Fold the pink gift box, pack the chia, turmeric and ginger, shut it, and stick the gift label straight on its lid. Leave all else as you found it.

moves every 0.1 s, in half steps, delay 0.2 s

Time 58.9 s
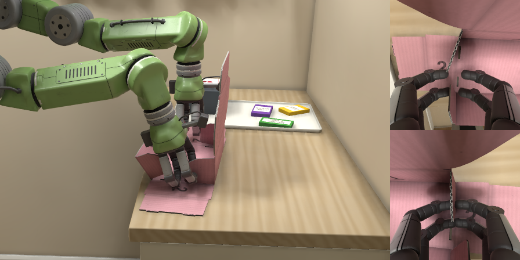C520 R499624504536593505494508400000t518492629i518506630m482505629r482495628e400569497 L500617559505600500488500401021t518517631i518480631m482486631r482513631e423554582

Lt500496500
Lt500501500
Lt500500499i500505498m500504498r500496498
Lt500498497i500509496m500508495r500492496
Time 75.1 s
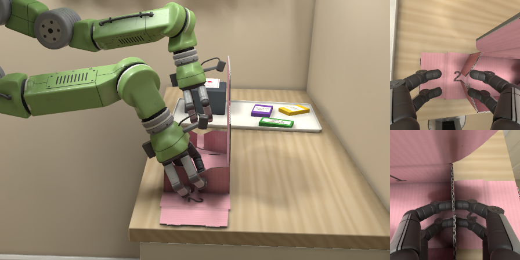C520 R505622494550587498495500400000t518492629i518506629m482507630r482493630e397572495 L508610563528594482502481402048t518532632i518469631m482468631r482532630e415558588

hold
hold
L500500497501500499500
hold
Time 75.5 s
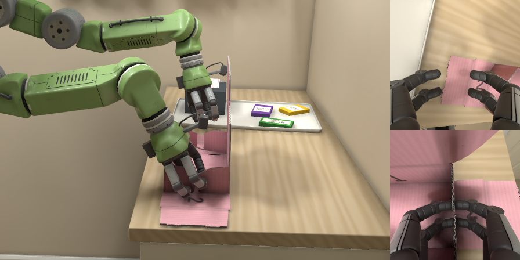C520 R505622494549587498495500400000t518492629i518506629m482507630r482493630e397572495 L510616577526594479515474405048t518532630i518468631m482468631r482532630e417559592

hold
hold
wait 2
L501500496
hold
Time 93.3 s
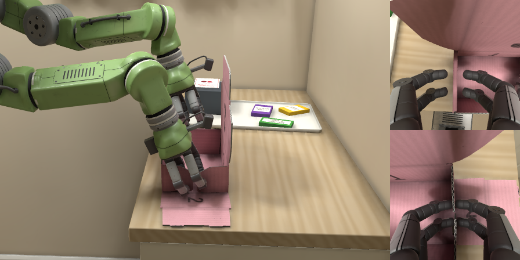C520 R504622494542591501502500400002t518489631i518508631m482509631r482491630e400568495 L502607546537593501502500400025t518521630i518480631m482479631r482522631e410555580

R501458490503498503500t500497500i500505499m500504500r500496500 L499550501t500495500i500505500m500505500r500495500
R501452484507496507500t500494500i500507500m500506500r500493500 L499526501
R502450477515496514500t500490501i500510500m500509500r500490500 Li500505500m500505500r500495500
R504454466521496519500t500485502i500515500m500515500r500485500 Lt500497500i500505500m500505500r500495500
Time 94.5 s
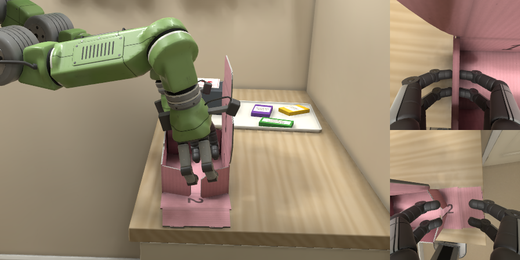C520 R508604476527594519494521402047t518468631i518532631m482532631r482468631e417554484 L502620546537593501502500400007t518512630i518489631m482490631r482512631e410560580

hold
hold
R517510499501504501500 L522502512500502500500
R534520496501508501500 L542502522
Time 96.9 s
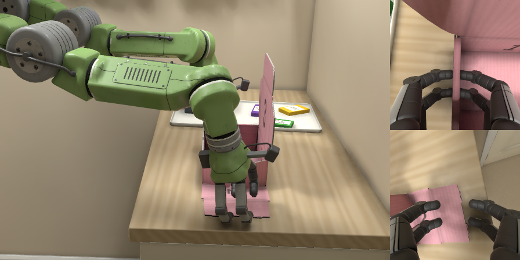C520 R526623474527594520479526406047t518468631i518532631m482532631r482468631e435551480 L525620557538593500498500400005t518511629i518491630m482491630r482511629e428556580

R498506523
R498506523m500501501
R498506520
R496508516
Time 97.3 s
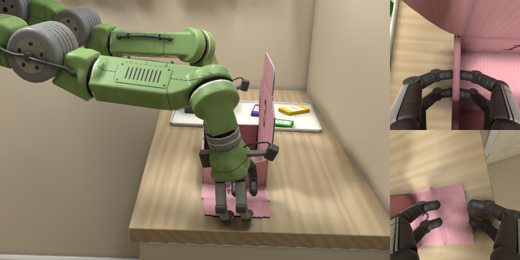C520 R526623477528594519479525405047t518468631i518532631m482534630r482468631e435552482 L525620557538593500498500400005t518511629i518491630m482491630r482511629e428556580

R498506511503502500500m500494501 L497516500
R496502510m500492501
R496494510m500490501
R497486509m500489500
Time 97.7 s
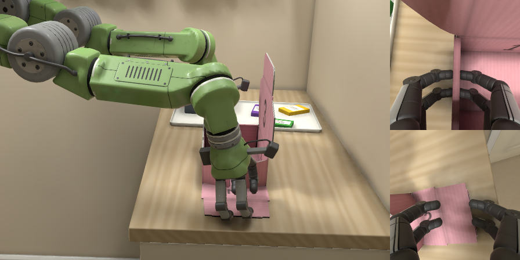C520 R526622478528594519479525405047t518468631i518532631m482539631r482468631e435552482 L525620557538593500498500400005t518511629i518491630m482491630r482511629e428556580

R499478510m500487499
R500470511m500485498
R501468514m500484497
R503464517m500482496
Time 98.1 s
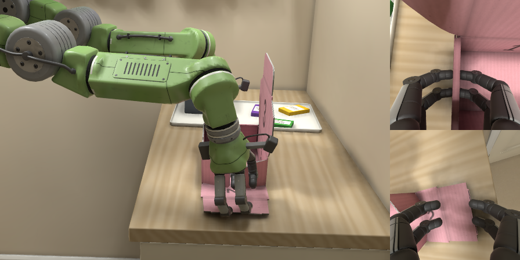C520 R526619478528594519479525406047t518468631i518532631m482540633r482468631e434551483 L525620557538593500498500400005t518511629i518491630m482490630r482511629e428556580

R502466521m500481495e499498507 Le501502499
R501468523m500482494
R501476520m500484495
R501488514m500489496
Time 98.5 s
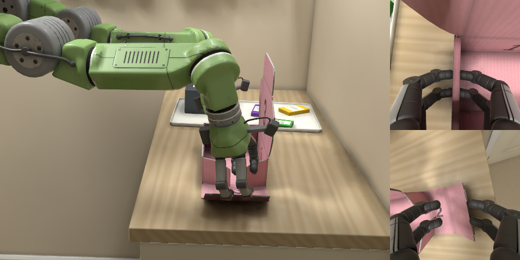C520 R526612480528594519479525406047t518468631i518532631m482533631r482468631e433550483 L525620557538592500498500400005t518511629i518491630m482490630r482511629e428556580

Rm500494498
Rm500498500
Rm500500501
R501502493500500500500m500502502
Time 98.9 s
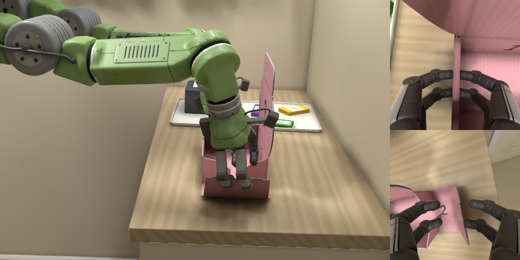C520 R526610482528594519479526406047t518468631i518532631m482523627r482468631e433549484 L525620557538592500498500400005t518511629i518491630m482490630r482511629e428556580

R502504472m500503502
R499518463499492499500m500504502
R495544470500480497500m500504501
R491558486500472497500m500505501
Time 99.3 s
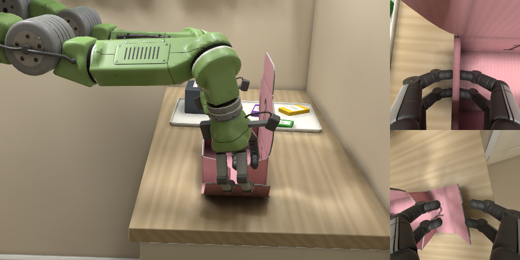C520 R526610478528594519479526406047t518468631i518532631m482526630r482468631e434549483 L525620557538592500498500400005t518511629i518491630m482491630r482511629e428556580

R491554497500468494500
R492538512500472494500
R495520528500484497500
R496502540494494497500m500501500
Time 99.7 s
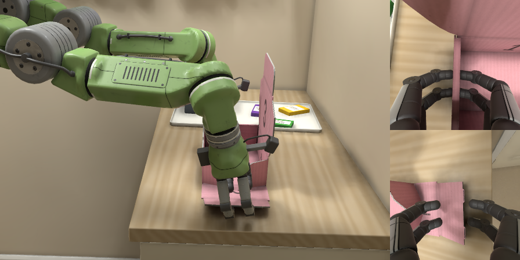C520 R525621476526593525500526403047t518468631i518532631m482531631r482468631e435552480 L525620557538592500498500400005t518511629i518491630m482490630r482511629e428556580

R494490538484502494500
R493482534474508492500
R497478530467510494500
R500474530465512497500i500500499
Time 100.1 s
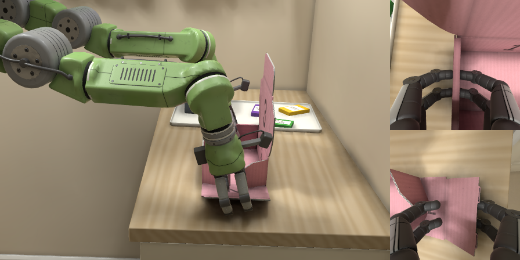C520 R524621483528594519503519402048t518468631i518532631m482532631r482468631e432555484 L525620557538592500498500400005t518511629i518491630m482490630r482511629e428556580

R504470531465512500500
R505462532473508500500i500499499
R503456532489502500500i500498499
R500454535508498500500i500497499
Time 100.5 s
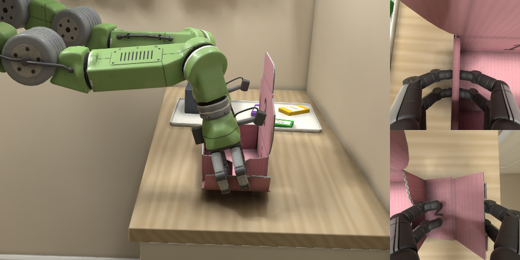C520 R524616488530595494496495400050t518468630i518534631m482532631r482468631e428556493 L525620557538592500498500400005t518511629i518490630m482490630r482511629e428556580

R499456543524492500500r500499500
R499462548533490500500i500496499
R499466554538488500500
R498470558538488500500
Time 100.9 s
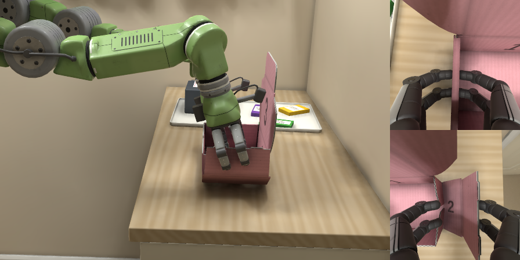C520 R524606496531595502499503400049t518468631i518533630m482532631r482468630e427553495 L525620557538592499499500400005t518511629i518490630m482490630r482511629e428556580

R498474561538486500500
R498482528530492500500i500499500
R500488467516502504500i500501501
R500490421503510506500m500498500
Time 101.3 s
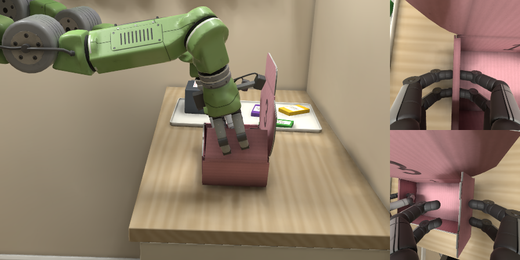C520 R523601509530591530507529405046t518468631i518530630m482533631r482468630e428550493 L525620557538592499498500400005t518511629i518491630m482490630r482511629e428556580

R499492404499512507500
R498494402496510507500
R498496402495506506500
R498500402496502504500
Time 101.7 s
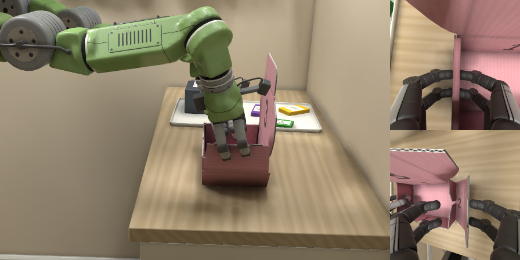C520 R523599493528591531500532405047t518468631i518532631m482532631r482468630e429548487 L525620557538592500498500400005t518511629i518491630m482490630r482511629e428556580

R498502402496500504500
R497512415
R498526435499498504500
R498546460503498506500
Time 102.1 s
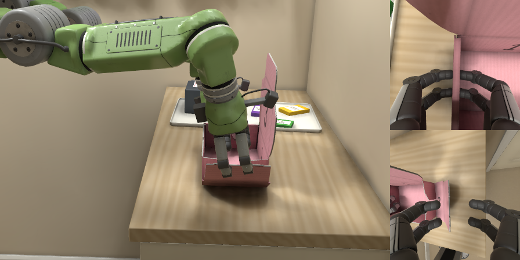C520 R523599473526592528498530405047t518468631i518532631m482532631r482468630e433544479 L525620557538592500498500400005t518511629i518491630m482490630r482511629e428556580

R501562487509498505500
R500558503510500504500
R500532506
hold
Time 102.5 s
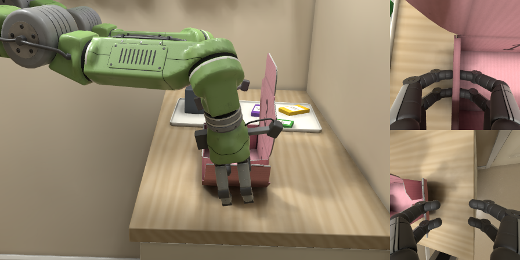C520 R522609466521592533498534406047t518468631i518532631m482532631r482468630e437543473 L525620557538592500498500400005t518511629i518491630m482490630r482511629e428556580

hold
hold
Rr500501500
hold
hold
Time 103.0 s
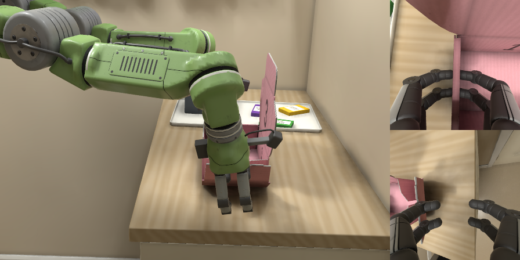C520 R522611466521592534498535406047t518468631i518532631m482532631r482468630e437544472 L525620557538592500498500400005t518511629i518491630m482490630r482511629e428556580

hold
R501502534514500499500
R502506565530500500500
R502506578538500500500r500499500
R501502575540500498500 Li500513492m500513492r500487494
R500500571538500497500m500501500
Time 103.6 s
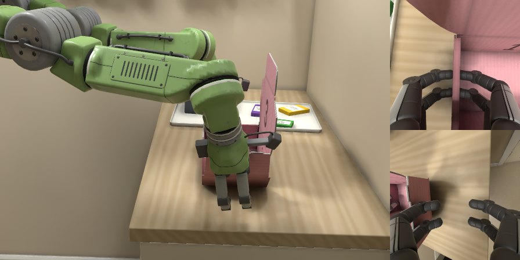C520 R523612475521586546498547412047t518468631i518532631m482532631r482469630e438544473 L525620557538592500498500400005t518511629i518491630m482490630r482511629e428556580

R501496566537500499500
R502494562534500499500
R501496558531500499500
R501496555525500499500
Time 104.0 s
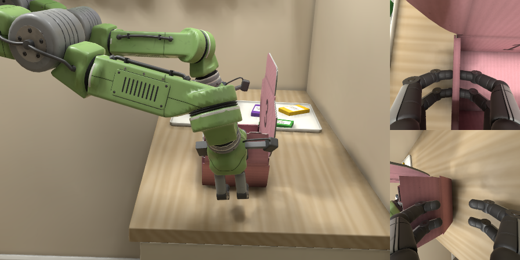C520 R523611490522571567498569427047t518468631i518532631m482532631r482468630e439545473 L525620557538592500498500400005t518511629i518490629m482490629r482511629e428556580

R501498552517502499500t500498502i500502502m500501502r500497503
R500494550503502497500
R499494545490504496500t500500501i500501500m500499500r500498502
R499496540479506494500t500501499i500499499m500499499r500496502
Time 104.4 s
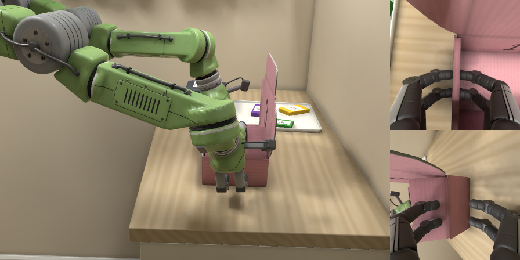C520 R524610501523560577498579439050t518467632i518533632m482533632r482469631e440546474 L525620557538592500498500400005t518511629i518490629m482490629r482511629e428556580

R497500533470508494500r500496502
R498506523466508493500r500496502
R499512513463508493500t500502499i500497499m500498499r500502500
R499516510461506492500t500505499i500495499m500499500r500505499
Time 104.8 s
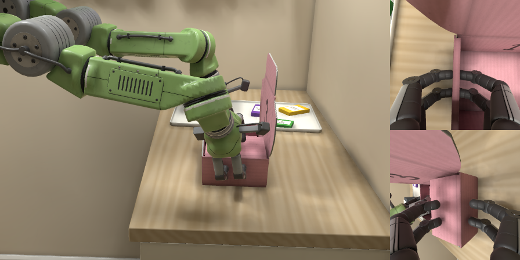C520 R524609508529570565499569427049t518468631i518533631m482532631r482467632e433549482 L525620557538592499498500400005t518511629i518490629m482490629r482511629e428556580

R500514508460506493500r500501500
R500516506462504494500t500503500
R500516503463504496500t500504499i500497498m500495498r500504499
R500516500465502497500t500504499i500496498m500494498r500506498
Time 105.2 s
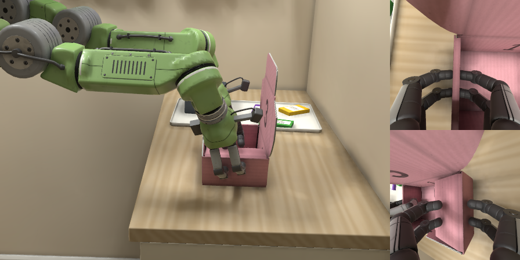C520 R524612509535583544498547412040t518472630i518528631m482532631r482468631e426552489 L525620557538592500498500400005t518511629i518490629m482490629r482511629e428556580

R500516497467502497500i500496499
R500516497472502498500t500502500m500496499
R500516497476500500500i500498500r500504499
R500516497479500499500t500502500i500498500m500497500
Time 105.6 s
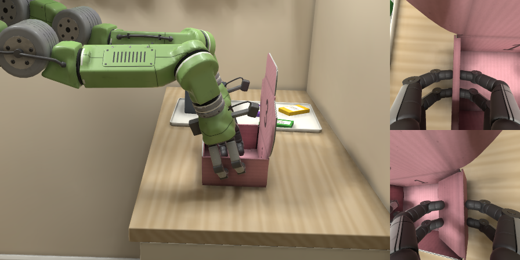C520 R524616508537590523498525403032t518476629i518524629m482527629r482472630e424553494 L525620557538592499498500400005t518511629i518490629m482490629r482511629e428556580

R498518496482500499500i500498500r500503500
R498516496484500499500t500502500i500497500m500498500r500503500
R500514494487500502500t500502500m500498500r500504500
R501512493489500500500t500502500i500498500m500498500
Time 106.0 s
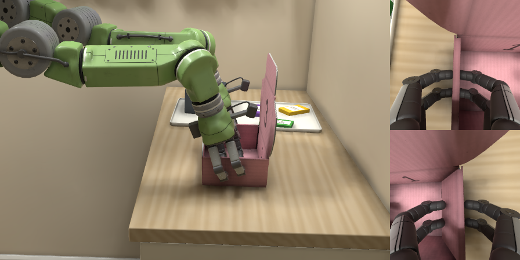C520 R524618507537592510498511401028t518478629i518522629m482524629r482474629e424554497 L525620557538592499498500400005t518511629i518490629m482490629r482511629e428556580

R500510492490500499500t500502500i500498500m500498500r500504500
R498512493490500499500t500502500i500498500m500498500
R498512493492500500500t500503499i500497499m500497499r500504499
Rt500503499i500496499m500496499r500505499
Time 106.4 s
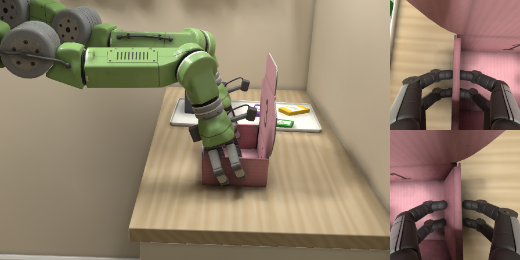C520 R524621506537593503498504400023t518480630i518520629m482522629r482476629e424554498 L525620557538592499498500400005t518511629i518490629m482490629r482511629e428556580

Rt500504499i500496499m500496499r500506499
Rt500505499i500496499m500496499r500507499
Rt500506498i500495498m500495498r500508498
Ri500494498r500509498
